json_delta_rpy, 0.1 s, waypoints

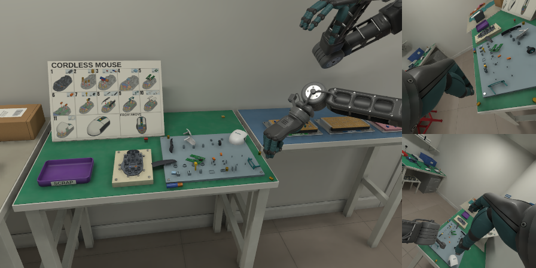R 541 -31 433, 38 10 -92, 89 24 39, 96, tips 15 -12 123, 21 106 124, 4 106 125, -13 107 122. L 685 71 80, 7 2 -100, -96 -27 -7, 0, tips 15 -41 125, 16 -53 126, 7 -43 74, -10 -40 66. Base. Camera 1080 769 587, -20 -84 -50, -98 20 5

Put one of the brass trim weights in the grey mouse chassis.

{"right": {"position": {"x": 0.1, "y": 0.2, "z": 0.1}, "rotation": {"roll": -0.3, "pitch": 0.4, "yaw": -0.7}, "index": {"index_x": 0.0, "index_y": -0.1, "index_z": 0.0}, "ring": {"ring_x": 0.0, "ring_y": -0.1, "ring_z": 0.0}}, "left": {"position": {"x": -0.9, "y": -1.1, "z": 0.0}, "rotation": {"roll": 0.0, "pitch": 0.0, "yaw": -1.0}, "grip": 0.01, "thumb": {"thumb_x": 0.1, "thumb_y": -4.9, "thumb_z": -2.2}, "index": {"index_x": 0.9, "index_y": 4.9, "index_z": -1.7}, "middle": {"middle_x": 0.0, "middle_y": 0.0, "middle_z": -2.2}, "ring": {"ring_x": 0.0, "ring_y": -0.8, "ring_z": -2.2}}}
